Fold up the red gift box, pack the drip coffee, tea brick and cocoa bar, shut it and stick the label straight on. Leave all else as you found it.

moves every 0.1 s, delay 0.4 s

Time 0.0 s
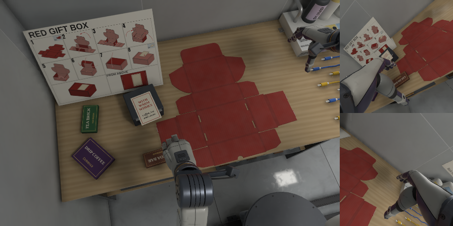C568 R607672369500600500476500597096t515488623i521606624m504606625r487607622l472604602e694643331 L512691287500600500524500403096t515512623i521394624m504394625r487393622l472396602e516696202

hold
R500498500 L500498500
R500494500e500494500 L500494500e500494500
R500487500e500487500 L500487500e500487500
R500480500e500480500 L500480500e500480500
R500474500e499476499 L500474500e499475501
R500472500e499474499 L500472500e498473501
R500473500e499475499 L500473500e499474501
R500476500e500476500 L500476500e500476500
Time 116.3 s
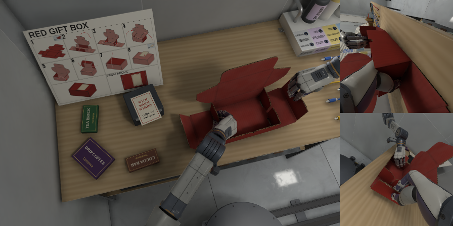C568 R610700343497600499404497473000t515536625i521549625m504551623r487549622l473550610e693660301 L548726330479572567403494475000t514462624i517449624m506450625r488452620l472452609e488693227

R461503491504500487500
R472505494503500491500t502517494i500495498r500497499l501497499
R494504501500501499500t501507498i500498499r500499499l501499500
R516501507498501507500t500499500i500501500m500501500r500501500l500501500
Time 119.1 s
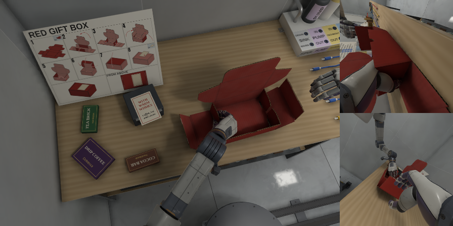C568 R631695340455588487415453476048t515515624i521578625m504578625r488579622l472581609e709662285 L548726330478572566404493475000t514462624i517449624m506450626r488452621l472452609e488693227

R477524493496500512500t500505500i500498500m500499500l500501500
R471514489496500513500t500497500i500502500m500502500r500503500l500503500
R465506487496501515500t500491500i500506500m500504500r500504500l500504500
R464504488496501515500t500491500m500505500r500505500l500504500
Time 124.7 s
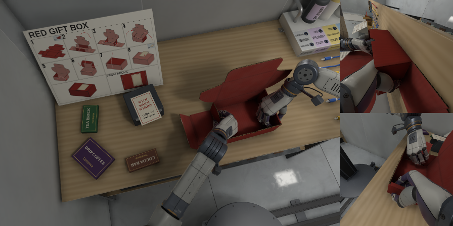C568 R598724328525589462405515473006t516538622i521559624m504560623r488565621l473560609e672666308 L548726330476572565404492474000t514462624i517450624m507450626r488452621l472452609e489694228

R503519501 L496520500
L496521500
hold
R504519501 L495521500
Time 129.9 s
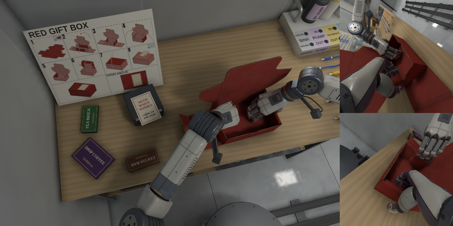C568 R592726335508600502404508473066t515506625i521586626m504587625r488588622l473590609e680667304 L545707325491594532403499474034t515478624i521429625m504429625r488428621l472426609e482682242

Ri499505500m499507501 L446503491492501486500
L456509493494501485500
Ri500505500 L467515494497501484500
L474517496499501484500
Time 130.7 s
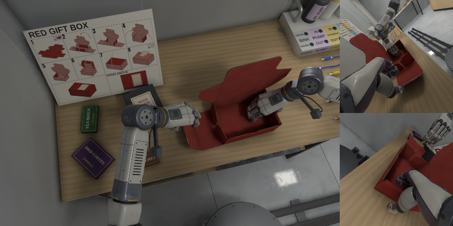C568 R591726335508600502404508473067t515506625i520588625m504587625r488588622l473590609e680667304 L513704317524597509407526474034t515478624i521429625m504429625r488428621l472426609e473677230

hold
Ri500503500 L503507502499500500500t500496500i500505500m500505500r500505500l500505500
L509516503
L513523504499500499500i500505500m500505500r500505500l500505500
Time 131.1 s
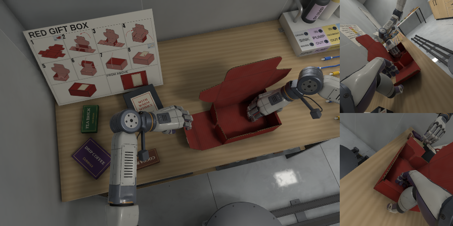C568 R591726336507600502404508473067t515506625i521588625m504588625r488588622l473590609e680667304 L511706316531594509409533475034t515478624i521429625m504429625r488428621l472426609e474678230

L512522504t500497500i500505500m500505500r500505500l500505500
L509519504t500497500i500505500m500505500r500505500l500505500
Ri500503500 L509516504i500505500m500505500r500505500l500505500
L507513504t500497500i500505500m500505500r500505500l500505500
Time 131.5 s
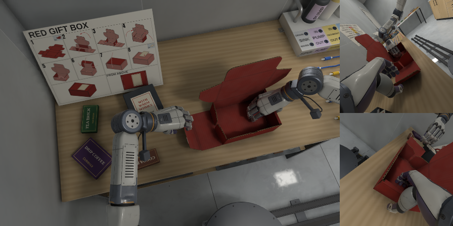C568 R591726336507600502404508473066t515506625i521588625m504587625r488588622l473590609e680667304 L512708316531594509409533475028t515476624i521432625m504432625r488432621l472430609e474679230

Lt500497500i500505500m500505500r500505500l500505500
Lt500496500i500505500m500505500r500505500l500505500
L500502502499500500500t500496500i500505500m500505500r500505500l501505500
Ri501503500 Lt500496500i500505500m500505500r500505500l501505500
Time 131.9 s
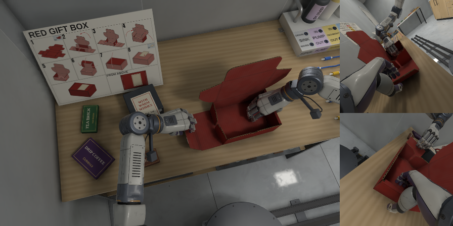C568 R591726336507600502404508473066t515506625i521588625m504587625r488588622l473590609e680667304 L517716317532594509409533475019t515472624i521439625m504439625r488438622l472436609e478682231

Lt500496501i500506500m500506500r500505500l500505500
Rm498507502 L500498502500500501500t500496501r500504500l500504500
L503493502499500504500t500495500
L507485504498500507500t500496499i500503499m500502499r500505500l500505500
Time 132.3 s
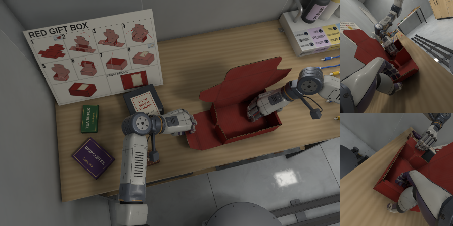C568 R591726336507600502404508473066t515506625i521588625m504587625r488588622l473590609e680667304 L518717318532594508409533475008t515468624i521445626m504445626r488444622l472442609e478683231

L512478506497500510500t501490497i500506498m501503498
Ri500502500 L518473508496500513500t501484494i499509496m501505497
L525470509495500515500t502482493i499510496m501505497r500503498
L532469512495500517500t502481493i499510496m500506497r501504498
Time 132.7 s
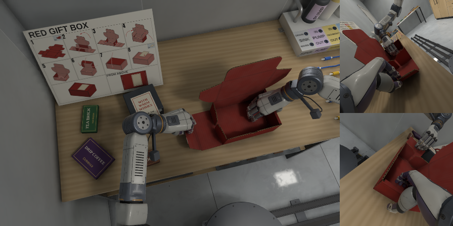C568 R591726336507600502404508473066t515506625i521588625m504587625r488588622l473590609e680667304 L518715318529595508408530474002t515465625i521449626m504448626r488449622l472447609e477681232

Rm497507502 L539471513494500518500m500506498
L544476515494500519500l501501500
L548482516494500519500m500505498
L549489517495500519500
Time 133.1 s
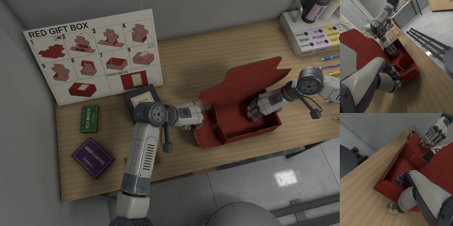C568 R591726336507600503404508473066t515506625i521588625m504587625r488588622l473590609e680667304 L525705320513599503404513473000t515463624i521450625m504450625r487450622l472451609e477677241

L546495516495499518500
L538500514496499514500
Ri501502500m498508502 L528503511497499510500
L510504505499500503500t501491497i499504498m501502499r500502499l500502499
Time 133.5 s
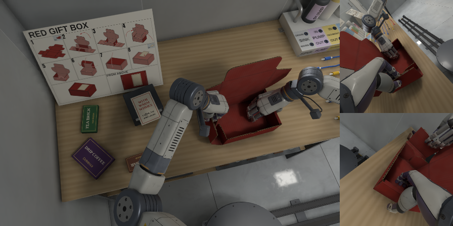C568 R591726336507600503404508473066t515506625i521587625m504587625r488588622l473590609e680667304 L539697323491600496404490474000t515464624i522451625m504451626r488450622l472450610e483673255

L488501499502499495500t500499500i500499500m500499500r500500501l500501500
L468501493504499487500t500502500i500498500m500498500r500498500l500498500
Ri501502500 L455503490505499482500t500504500i500495501m499496500r500496500l501498500
L453508488505500481500t500501499i500498500m500498500r500498499l499498500
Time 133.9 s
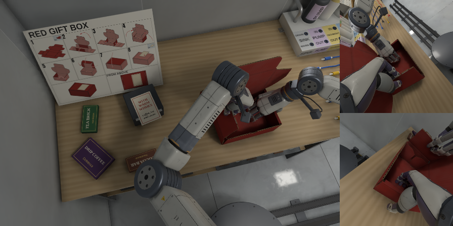C568 R591726336507600503404508473066t515506625i521587625m504587625r488588622l473590609e680667304 L554696328470595491408469475000t516464624i522451625m503451625r488450622l472449610e496669271

L455513489506500481500t500502500i500497500m500496500r500496500l500496500
Ri501502500 L462516490505500482500t500509500i500485501m500485500r500484500l499484500
Rm497509501 L469517493504500484500t500520500i500477500m500480500r500475499l500475499
L477506496503500486500t500509500i500487500m500488500r500489499l500487499
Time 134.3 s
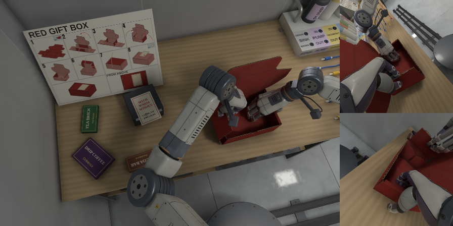C568 R591726336507600503404508473066t515506625i521587625m504587625r488588622l473590609e680667304 L543696325485599495405485473005t515468625i522448626m503448625r487448623l473447610e484673257

L485488498503500489500t500512500i499486499m501486500r500487499l500487499
L486477495503499489500t500503500l501493499
L482478488504500487500
Rm498507502 L476489481504500484500
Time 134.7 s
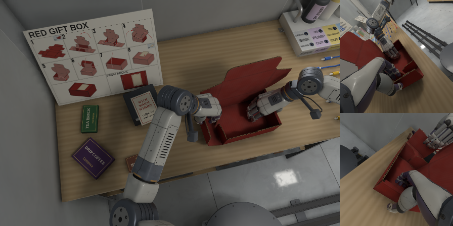C568 R591726336507600503404508473066t515506625i521588625m504587625r488588622l473590609e680667304 L532700321505600501404506473025t515476625i522436626m503436625r487434622l472433611e478676245

Ri501500501m499507502 L472499477504500483500
L471506476504500484500
Rm499507502 L474508478503500486500
Ri500501500 L481507484502500490500
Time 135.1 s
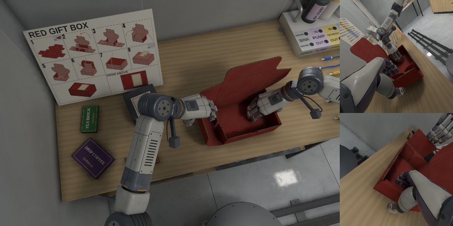C568 R591726336507600502404508473067t515506625i521588625m503589625r488588622l473590609e680667304 L525694318523597507407524474048t515485625i521422625m504422626r487422622l473419609e474676235

L490504492501500494500
hold
Rm500506502
L500502502
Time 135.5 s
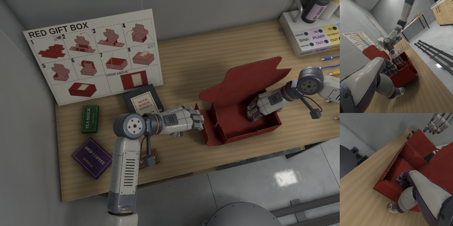C568 R591726336507600503404508473067t515506625i522588626m503588626r488588622l473590609e680667304 L516694309542590512413544476048t515485625i521422625m504422626r487421621l473419609e472678222

L500505502t500498500i500501500m500501500r500501500l499501500
L504518503501500494500
Ri499501499m500506501 L509533504503500489500r500502500l500502500
L512541505503500487500t500494499i500502500m500502499
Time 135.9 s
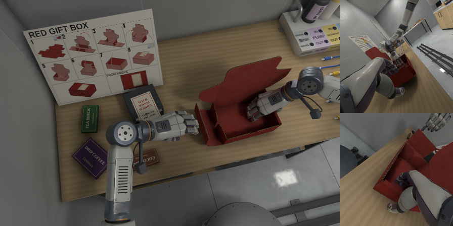C568 R591726336507600503404508473067t515506625i522588626m504588625r488588622l473590609e680667304 L515695308545588512415547476048t515485625i521422625m504422626r487421621l473419609e472678220

L515538506503500488500t500501500i500499500m500499500r500499500l500499500
R502511499i499500500 L523524506503500488500e520519502
L532512507504500486500t500506500i500496500m500496500r500496500l500496500e520519502
L537504508504500485500l500497500
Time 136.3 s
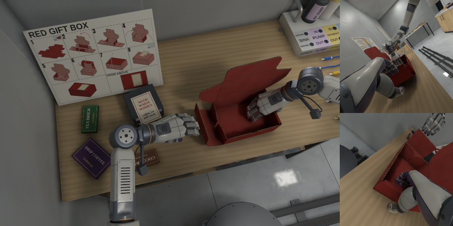C568 R591726336507600503404508473067t515506625i522588625m504588625r488588622l473590609e680667304 L517704309554583515421556477045t515483625i521423625m504423625r487423622l473421609e477684220

Ri499500501m500506502 L538504509504500485500t500505500i500496500m500496500r500496500l500496500
L535505509504499487500
L532505509503499490500t500503500i500496500m500497500r500497500l500498500
L530503508501500497500l500499500
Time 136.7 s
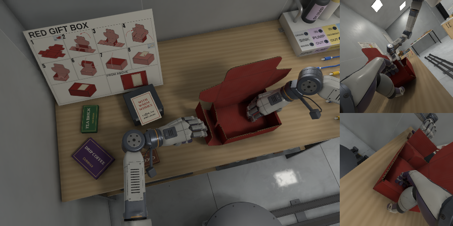C568 R591726336507600503404508473066t515506625i521588625m504588625r488588622l473590609e680667304 L528709311568571518432570480050t515486624i521420625m504420625r487420622l473417609e485692221

Ri499500500 L530499509498500505500i500499500m500498500
Rm500505502 L525498508497500510500
L520499507497500511500
Rm501505502 L516501506497500511500
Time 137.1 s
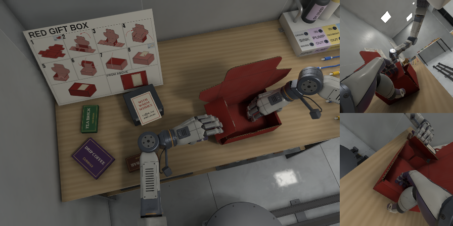C568 R591726336507600503404508473066t515506625i521588626m504588625r488588622l473590609e680667304 L541710313577561521442579483058t515489624i521416625m504417625r487416622l473414609e494698223

L515502506497500511500t500502500i500498500m500498500r500498500l500499500
L512503505496500513500m500497500
L509505504495500515500t500502500m500497501l500499500
Ri499500500 L508506503495500517500m500499501l500499500
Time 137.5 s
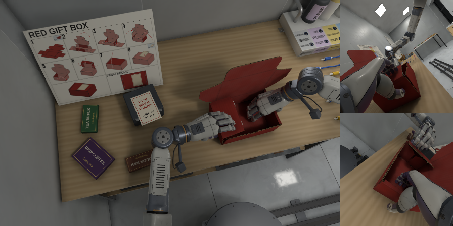C568 R591726336507600503404508473066t515506625i521587625m504588625r488588622l473590609e680667304 L549710315568571519432570481058t515490624i521416625m504416625r487416621l473414609e493697225

L507507503494500518500t500496500m500504500r500505500l500504500
L505508503493501517500t500495500i500501500e489486517
L503509502492501516500t500493500i500504500m500501499l500504500
L501510501491502514500t500494500
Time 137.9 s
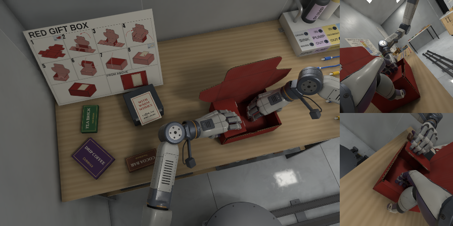C568 R591726336507600503404508473066t515506625i521587625m504588625r488588622l473590609e680667304 L553712316554583514420555477063t515492624i521414625m504413626r487414621l473413609e490694229

L501510501491502513500t500493500i500506500m500501500r500503500l500503500
L501509501491502511500i500505500m500503500r500502500
L500508501493501509500i500505500m500504500l500503500
L499507500494501506500t501495499i500504500m500504500r500502500l500503500
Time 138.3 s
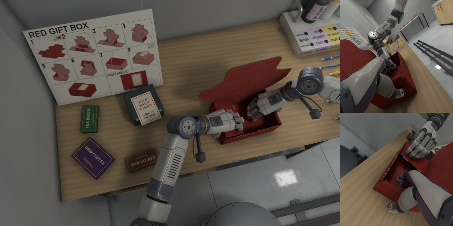C568 R591726336507600503404508473066t515506625i521587625m504587625r488588622l473590609e680667304 L554715316535594506410535474055t515486624i521417625m504415625r487419621l473417609e487689235

L498507500494501505500t501495499l500503500
L499507500494501505500t500495499i500504500m500503500r500501500l500504500
L499507500494501506500t500496500i500505500m500503500r500501500
L499505500495501505500l500503500
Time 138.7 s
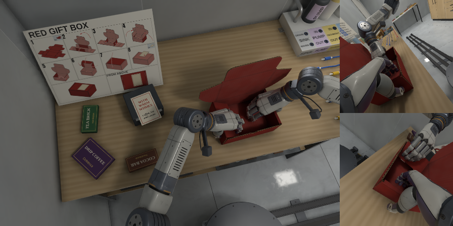C568 R591726336507600503404508473066t515506625i521587625m504587625r488588622l473590609e680667304 L553717316523597496406521473047t515482624i521422625m504419625r487421621l473420609e487687241

Ri499501500 L498505500495501504500t500496500i500504500m500503500
L498505501496500503500t500494499i500504499m500503500r500501500l500503500
L498505501495500503500i500504499m500503500
L498505500495500503500t500495499i500505499m500503500l500503500
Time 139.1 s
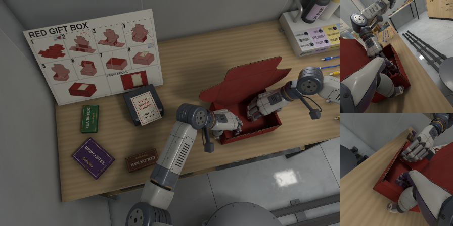C568 R591726336507600503404508473066t515506625i521587625m504587625r488588622l473590609e680667304 L553719315516598489405513473039t515478624i520426625m504422625r487422621l473424609e488686244

L498505500495501503500t500495500i500505500r500501500
L497505501495500504500t501495500i500506500m500503500
Rm500505501 L497505502494500505500t501494499i500507499m500503499r500502500l500502500
Ri501500500 L497505502494500506500t501493498i500508498m500505499l500503500
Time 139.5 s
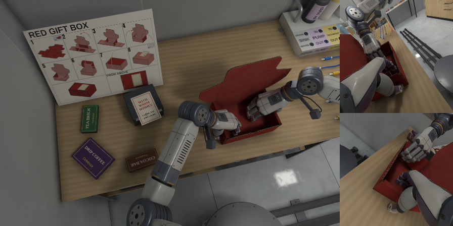C568 R591726336507600503404508473066t515506625i520587625m504588625r488588622l473590609e680667304 L552721314512598483404507473032t515474623i520428625m504425625r487423621l473427609e488685246

L497506502494500507500t500492498i500509498m500505499
L496506503494500507500t500492498i500509498r500502500
L496507503494500507500t500492498m500504499
L496507503494500506500t500492498i500509498m500504499r500502500l499502500
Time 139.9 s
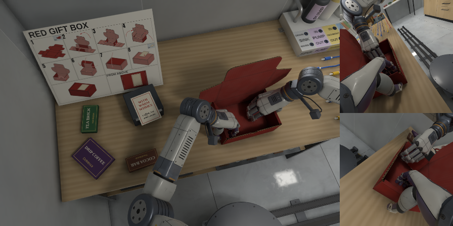C568 R591726336507600503404508474067t515506625i520588625m504588625r488588622l473590609e680667304 L551722314507597476404500473026t516470623i520430625m504428624r487425622l473430609e489684250

Ri501499500 L496507503494500506500t499492498i500510498m500504499r500502500
Rm500504502 Lt499491498m500504500r500503500
L496505502t499490497i500509498m500504500l500501500
Lt499489497i499510498m500504500r500503500l500502500
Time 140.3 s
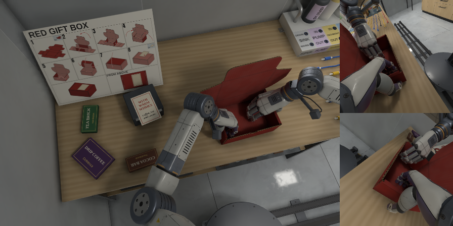C568 R591726336507600503404508474067t515506625i520588625m504588625r488588622l473590609e680667304 L550723314499595470404490473019t516466622i521434624m504431624r487427622l473432609e491682254

L497504501t499488496i499511497m500505499r500503499
Ri501499501 Lt499488496i499512497m500505499l500502500
Lt499487495i499513496m500506498r500503500l500502500
Lt500486495l500502500
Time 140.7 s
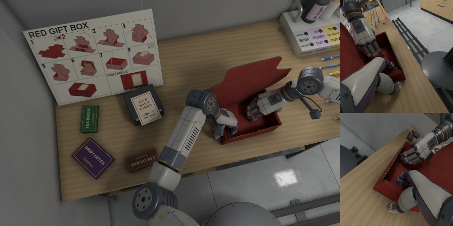C568 R591726336507600503404508474066t515506625i521588625m504588625r488588622l473590609e680667304 L550723314496594466404486474013t516463622i521436624m504434624r487430621l472433609e492682255

Ri501499500 Lt500484494i499514495m500506498
L498504502499499500500r500503499
L498505502494499499500t500482493i500515495m500506498l500501500
L498507503487498498500t500484494i500514495
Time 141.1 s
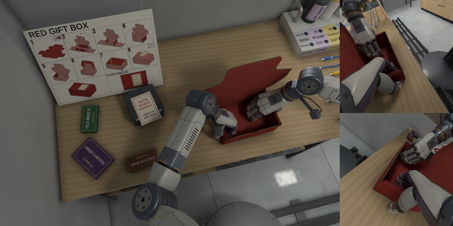C568 R591726336507600503404508474066t515506625i521587626m504588625r488588622l473590609e680667304 L549723314496594466404486474010t516462622i521438624m504436624r487433621l472436609e492682255

L498509503481497497500t500486495i500513496l500502500
Rm499504501 L499510502479496496500
L499512500478496496500t501484494i499509497m500503500
L497515500476496496500t503482493i500507498m500502501l500502500
